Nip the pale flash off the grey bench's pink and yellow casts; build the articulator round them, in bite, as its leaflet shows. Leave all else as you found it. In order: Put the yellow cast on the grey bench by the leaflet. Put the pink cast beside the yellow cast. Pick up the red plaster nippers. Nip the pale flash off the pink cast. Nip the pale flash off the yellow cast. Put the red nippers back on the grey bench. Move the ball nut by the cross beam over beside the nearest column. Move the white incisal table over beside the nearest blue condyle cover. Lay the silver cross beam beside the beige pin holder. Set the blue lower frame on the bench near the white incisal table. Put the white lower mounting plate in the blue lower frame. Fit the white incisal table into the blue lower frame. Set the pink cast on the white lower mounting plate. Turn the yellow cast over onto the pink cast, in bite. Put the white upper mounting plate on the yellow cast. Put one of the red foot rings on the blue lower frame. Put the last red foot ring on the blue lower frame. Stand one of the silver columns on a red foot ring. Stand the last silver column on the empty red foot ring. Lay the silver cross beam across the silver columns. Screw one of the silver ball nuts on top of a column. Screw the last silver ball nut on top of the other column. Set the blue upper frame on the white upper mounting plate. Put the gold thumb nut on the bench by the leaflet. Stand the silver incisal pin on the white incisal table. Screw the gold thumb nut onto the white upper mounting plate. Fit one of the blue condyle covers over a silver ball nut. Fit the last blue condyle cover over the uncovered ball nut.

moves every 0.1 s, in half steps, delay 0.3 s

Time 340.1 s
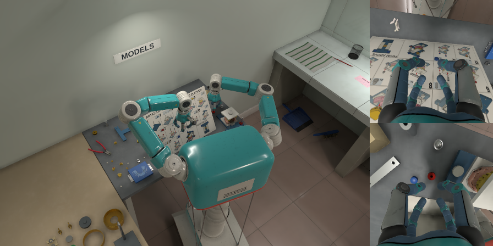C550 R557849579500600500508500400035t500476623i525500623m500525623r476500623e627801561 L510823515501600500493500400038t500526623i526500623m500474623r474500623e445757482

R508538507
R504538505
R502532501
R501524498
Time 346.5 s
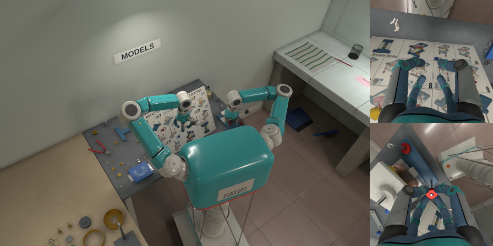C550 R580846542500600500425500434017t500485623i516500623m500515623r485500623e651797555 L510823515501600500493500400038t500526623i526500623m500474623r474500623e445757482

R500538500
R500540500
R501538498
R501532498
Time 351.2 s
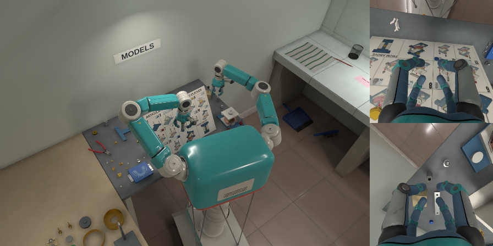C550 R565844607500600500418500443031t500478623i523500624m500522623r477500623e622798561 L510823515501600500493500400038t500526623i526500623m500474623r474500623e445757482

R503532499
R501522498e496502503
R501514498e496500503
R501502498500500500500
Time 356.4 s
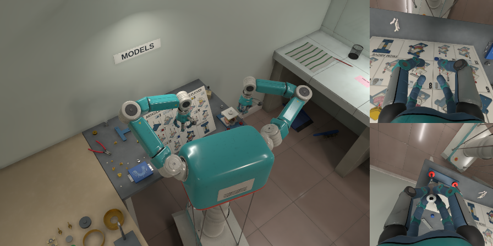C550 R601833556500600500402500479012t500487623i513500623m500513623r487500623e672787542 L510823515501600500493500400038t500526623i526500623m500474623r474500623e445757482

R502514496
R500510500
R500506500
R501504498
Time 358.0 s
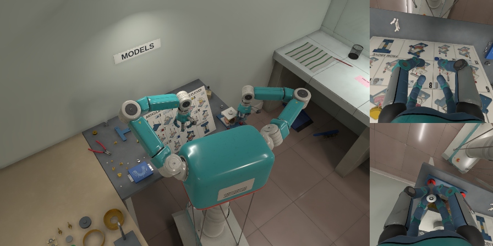C550 R601850555500600500402500479012t500487623i513500623m500513623r487500623e673793542 L510823515501600500493500400038t500526623i526500623m500474623r474500623e445757482

hold
hold
hold
Rt500509495i487501493m500487493r512501493 L499482497500494500500t500496500i497500500m500504500r504500500
Rt500503499i495500498m500496498r504500498 L495462497500486500500i496500500m500505500r505500500
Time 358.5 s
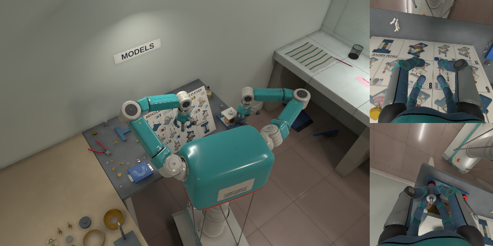C550 R601852555500600500402500479012t500487623i513500623m500513623r487500623e673794542 L510823515501600500493500400038t500526623i526500623m500474623r474500623e445757482

Rt500499500i501500500m500501500r499500500 L485444494500476500500t500496500i496500500
R501492498t500498500i502500500m500502500r498500500 L470432493500470500500t500498499i497500499m500503499r504500499
R499476497t500497500i503500500m500503500r497500500 L452430488500466500500t500494498i491500497m500509497r509500497
R499458497t500496500i504500500m500504500r496500500 L433436485500462500500t500499499i498500499m500503499r503500499e467482435
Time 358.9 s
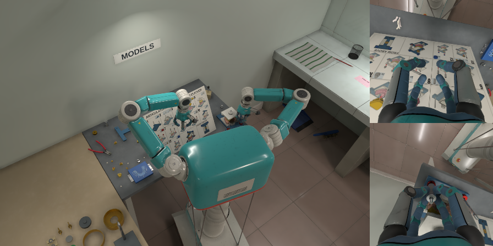C550 R601852555500600500402500479013t500487623i514500624m500513623r486500623e673794542 L509818515501600500500500400032t500522623i523500623m500477623r478500623e445756480

R501444498t500492500i508500500m500508500r492500500 L419450481500462500500t500496499i493500498m500507498r507500498e461492429
R501440498500502500500 L412462478500462500500t500502502i503500502m500496502r496500502e458504430
R500448500 L408474478500460500500m500496502e460512431
R500462500500502500500 L407482479499460502500e464516433
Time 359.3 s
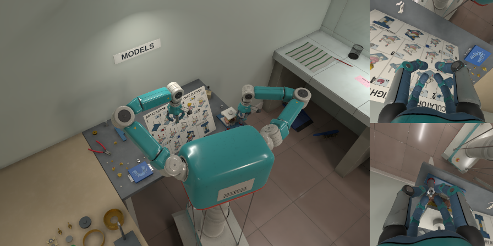C550 R601846555500600500402500479021t500482623i517500624m500517623r483500623e673792542 L497804512501600501527500404022t500519622i518500621m500483621r484500621e440751469

R501474498 L404488480499462502500t500501500e466520436
R501484498 L404494480500462500500e470524438
L405502478500460500500e473526440
L405506478499460502500e478526445
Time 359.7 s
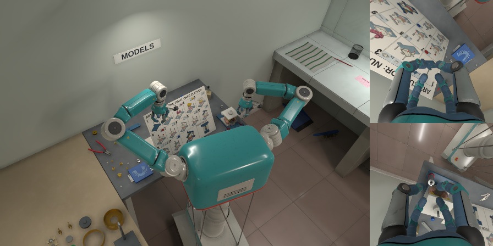C550 R601836555500600500402500481033t500477623i523500624m500523623r477500623e673788541 L477799508500600501554500416027t500520623i520500623m500480623r480500623e431753454

L407508479499462502500
L407512479500462500500
L407518479500460500500
L407520479499460502500
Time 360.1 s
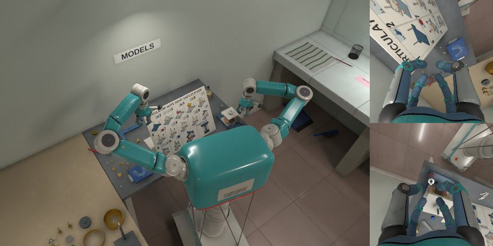C550 R601835555500600500402500481033t500477623i523500624m500523623r477500623e673787541 L455800504500600500576500435027t500521623i521500623m500480623r480500623e425759440

L408524480499462502500
L410530481500462500500
L411534479500460500500
L413538480500460500500
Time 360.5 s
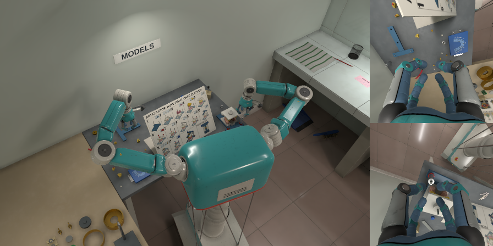C550 R601835555500600500402500481033t500477623i523500624m500523623r477500623e673787541 L435804500500600500592500461027t500521623i521500623m500480623r480500623e422765431

L419546481499462502500
L424552484499462502500
L440554486502466501500
L456552490502472501500
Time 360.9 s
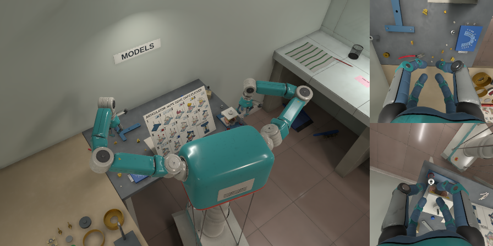C550 R601835555500600500402500481033t500477623i523500624m500523623r477500623e673787541 L415813496501600500599499490027t500521623i521500623m500480623r480500623e420770424

R501496498 L474542493499480502500
L488532496499484502500
L496520498500490500500
L498510499
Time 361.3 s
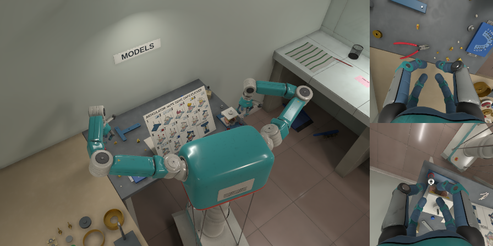C550 R601835555500600500402500481033t500477623i523500624m500523623r477500623e673787541 L403825493500600500599500513027t500521623i521500623m500480623r480500623e420773422

L500502500500498500500
hold
hold
hold
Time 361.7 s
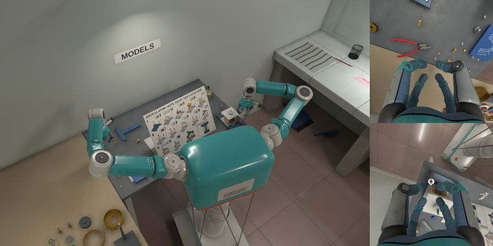C550 R601835555500600500402500481033t500477623i523500624m500523623r477500623e673787541 L402829493500600500598500519027t500521623i521500623m500480623r480500623e419774422

L501498498
B500500499
B500500491
B500500476
B500500459
R504498497500502500500 L502496501 B500499446
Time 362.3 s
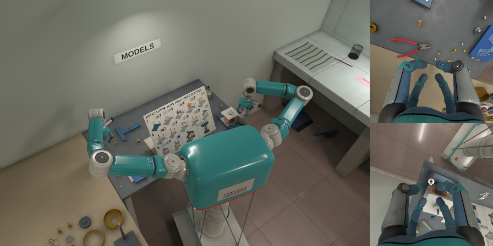C550 R601835555500600500402500481033t500477623i523500624m500523623r477500623e673787541 L402829493500600500598500520027t500521623i521500623m500480623r480500623e419774422

B500497437
L501498503 B500496431
L502498501 B500494432
B500492438
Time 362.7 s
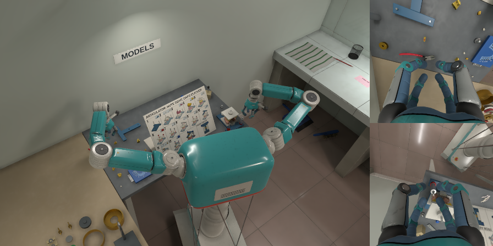C550 R611835550500600500400500491033t500477623i523500624m500523623r477500623e681787529 L407829509500600500600500510027t500521623i521500623m500480623r480500623e417774437

B500490447
R500498500 B500488459
L499498497 B501487474
L499498497
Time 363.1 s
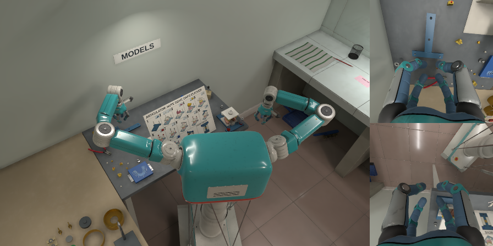C550 R629835538500600500401500511033t500477623i523500624m500523623r477500623e693787504 L421829538500600500600500490027t500521623i521500623m500480623r480500623e416774466

R497498501 L497498496
hold
L499496497
hold
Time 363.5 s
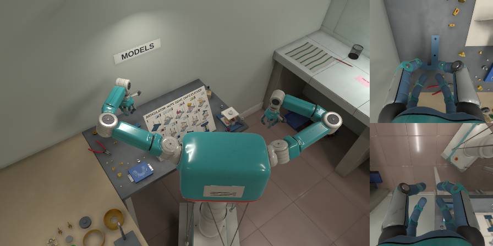C550 R635835532500600500402500519033t500477623i523500624m500523623r477500623e696787493 L428829549500600499598500482027t500521623i521500623m500480623r480500623e417774477

hold
hold
L485502499502500501500 B500500500
L469508499
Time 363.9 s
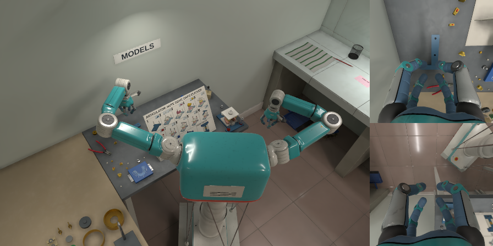C550 R635835532500600500402500519033t500477623i523500624m500523623r477500623e696787493 L427829549500600500598500482027t500521623i521500623m500480623r480500623e417774477

L451514499504500502500
L436520500505500503500
L423524499506500506500
L416526500506500506500
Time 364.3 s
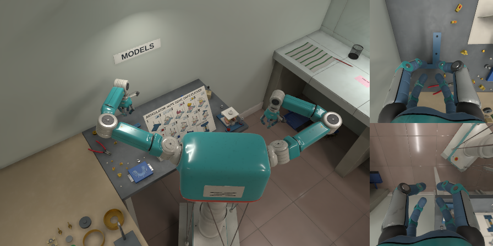C550 R635835532500600500402500519033t500477623i523500624m500523623r477500623e696787493 L424830549500600500598500482027t500521623i521500623m500480623r480500623e416775476

L413526501507500504500
L416526500507500504500
L425522500506500506500
L438518501504500505500
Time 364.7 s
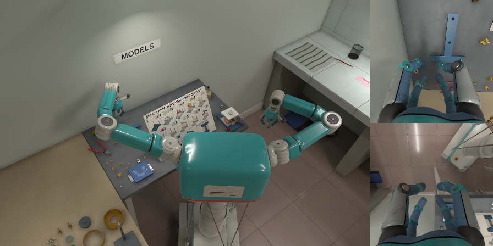C550 R635835532500600500402500519033t500477623i523500624m500523623r477500623e696787493 L408835549497600504598504482027t500521623i521500623m500480623r480500623e416776475

L454514500504500502500
L466510500504500502500
L478504499
L489500499
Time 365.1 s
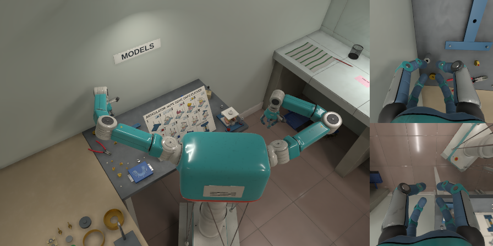C550 R635835532500600500402500519033t500477623i523500624m500523623r477500623e696787493 L392841550494599508598507482027t500521623i521500623m500480623r480500623e415778476

L496498498
hold
hold
hold
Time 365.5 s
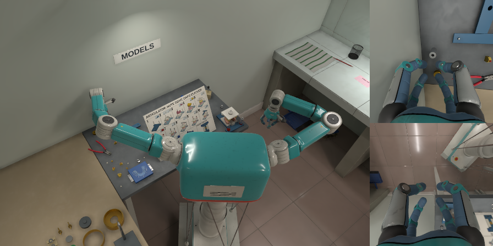C550 R635835532500600500402500519033t500477623i523500624m500523623r477500623e696787493 L386843550493599510598508482027t500521623i521500623m500480623r480500623e415779478

hold
L507512504
L512526507
L514540508
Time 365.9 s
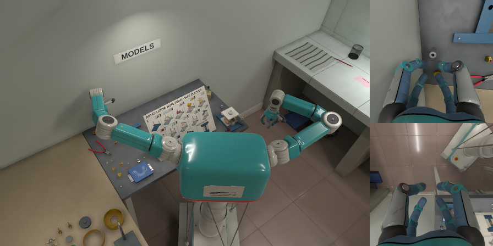C550 R635835532500600500402500519033t500477623i523500624m500523623r477500623e696787493 L386843550493599510598508482027t500521623i521500623m500480623r480500623e415779478

L511544508
L508540507502500501500
L501532503
L497522501e503500511
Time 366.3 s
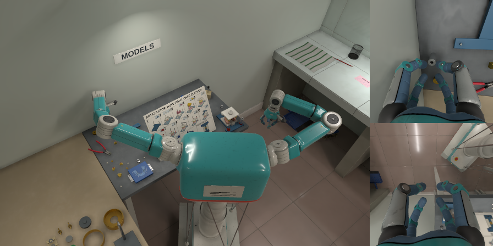C550 R635835532500600500402500519033t500477623i523500624m500523623r477500623e696787493 L389850552493599510598508483027t500521623i521500623m500480623r480500623e415780479

L497512501
L499504502500500500500
hold
hold
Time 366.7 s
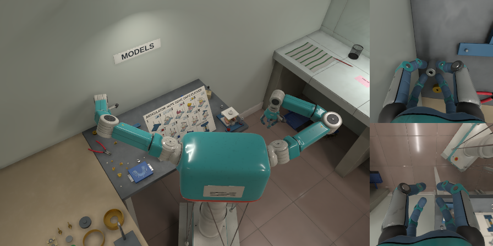C550 R635835532500600500402500519033t500477623i523500624m500523623r477500623e696787493 L389857553493599510598509483027t500521623i520500623m500480623r480500623e416781481

hold
Lt500495500i496500500m500505500r505500500
hold
Lt500495500i495500500m500505500r506500500
Lt500495500i495500500m500506500r506500500
Lt500495500i495500500m500505500r506500500
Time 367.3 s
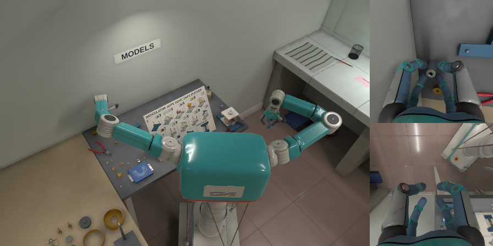C550 R635835532500600500402500519033t500477623i523500624m500523623r477500623e696787493 L389857553493599511598509482026t500520623i519500623m500480623r480500623e416781482

Lt500497500i497500500m500506500r502500500
Lt500496498i494500497m500507497r507500496
Lt500492495i488500493m500513492r513500492
Lt500488493i483500490m500517489r518500489
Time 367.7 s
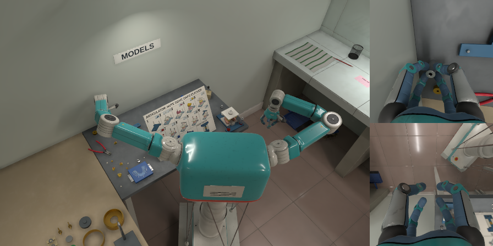C550 R635835532500600500402500519033t500477623i523500624m500523623r477500623e696787493 L389857553493599510598509483015t500514624i515500624m500486624r486500624e416781482

Lr517500490
Lt500489494i485500491m500515491
Lr516500491
hold
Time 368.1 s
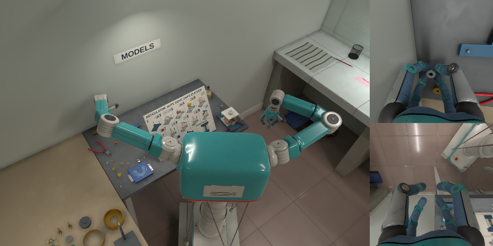C550 R635835532500600500402500519033t500477623i523500624m500523623r477500623e696787493 L389857553493599510598509483012t500513623i513500623m500487623r487500623e416781482

hold
L501482498
L503464499
L505444498
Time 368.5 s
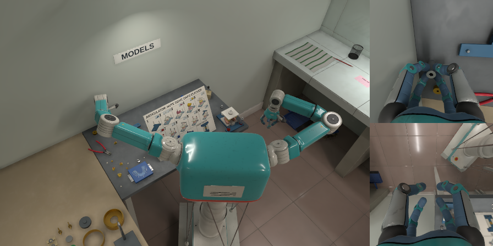C550 R635835532500600500402500519033t500477623i523500624m500523623r477500623e696787493 L389857553493599510598509483012t500513623i513500622m500487623r487500623e416781482

L511430497
L518414496
L530402496
L541402495500502500500
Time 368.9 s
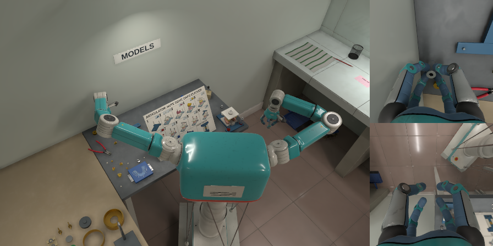C550 R635835532500600500402500519033t500477623i523500624m500523623r477500623e696787493 L389851553493599510598509483012t500513623i513500622m500487623r487500623e416780480

L549406497498504499500
L556410496498506499500
L564416496498508499500
L571422495498510499500
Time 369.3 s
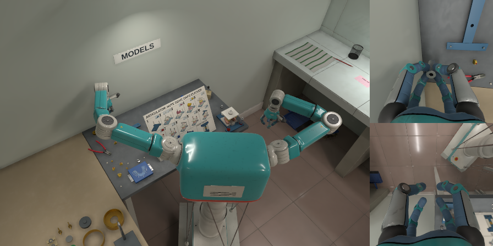C550 R635835532500600500402500519033t500477623i523500624m500523623r477500623e696787493 L396831552493599511598509482012t500513623i513500622m500487623r487500623e416776475

L577428496498510499500
L582432496498510499500
L584436495498510499500
L589442496498510499500e512478516
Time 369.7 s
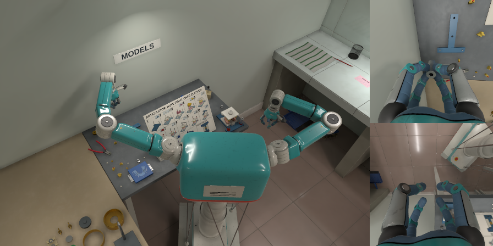C550 R635835532500600500402500519033t500477623i523500624m500523623r477500623e696787493 L409813551494599510597509476012t500513623i513500622m500487623r487500623e417773475

L592448497499510497500i486501493r516501491
L593450496499508497500
L594456494498508499500
L598460496498510499500
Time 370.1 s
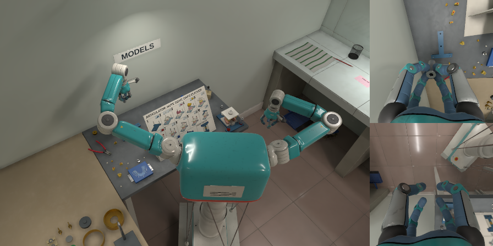C550 R635835532500600500402500519033t500477623i523500624m500523623r477500623e696787493 L428799551495599509595508469012t500513623i513500622m500487623r487500623e419770478

L599464497498510499500
L600468495500510500500e529470534
L600472495501510498500e532468533
L601474493499510497500e536470535
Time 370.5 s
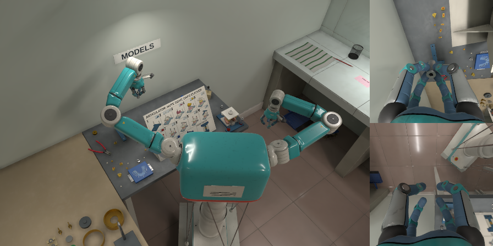C550 R635835532500600500402500519033t500477623i523500624m500523623r477500623e696787493 L449790550496600509592507462012t500513623i513500622m500487623r487500623e422765484

L603478494498510499500t500489493i485501492m500515492r516501491e540470540
L605482495498510499500e545472543
L605486495501510498500e548474542
L603490494501510498500e552474539
